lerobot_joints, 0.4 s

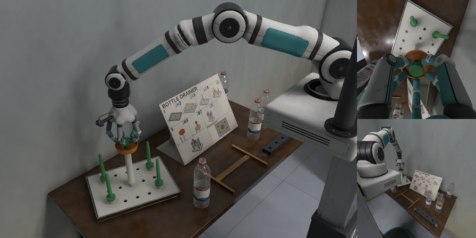R joints -40 64 59 0 57 92, 596 448 260, 0 0 -100, 61 -79 0, 46, tips 0 -31 146, 29 -10 147, 19 25 146, -18 25 147, -29 -10 146. Torso joints 964. Base. Camera -256 1028 997, 59 -60 -54, -72 -69 -2
{"j1.pos": -39.8, "j2.pos": 64.1, "j3.pos": 58.7, "j4.pos": 0.1, "j5.pos": 57.2, "j6.pos": 92.2, "grip.pos": 29, "thumb_x.pos": 0.0, "thumb_y.pos": -30.9, "thumb_z.pos": 146.2, "index_x.pos": 29.4, "index_y.pos": -9.7, "index_z.pos": 146.7, "middle_x.pos": 18.6, "middle_y.pos": 24.7, "middle_z.pos": 146.3, "ring_x.pos": -18.3, "ring_y.pos": 24.9, "ring_z.pos": 146.8, "little_x.pos": -29.1, "little_y.pos": -9.6, "little_z.pos": 146.5, "t1.pos": 964.0, "forward.pos": 0.0, "left.pos": 0.0, "turn_left.pos": 0.0}

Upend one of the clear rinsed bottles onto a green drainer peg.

{"j1.pos": -39.8, "j2.pos": 62.6, "j3.pos": 58.8, "j4.pos": 0.1, "j5.pos": 58.7, "j6.pos": 92.2, "grip.pos": 29, "thumb_x.pos": 0.0, "thumb_y.pos": -31.0, "thumb_z.pos": 146.2, "index_x.pos": 29.6, "index_y.pos": -9.6, "index_z.pos": 146.7, "middle_x.pos": 18.4, "middle_y.pos": 24.6, "middle_z.pos": 146.3, "ring_x.pos": -18.5, "ring_y.pos": 25.1, "ring_z.pos": 146.9, "little_x.pos": -29.3, "little_y.pos": -9.5, "little_z.pos": 146.4, "t1.pos": 964.0, "forward.pos": 0.0, "left.pos": -0.2, "turn_left.pos": 0.0}
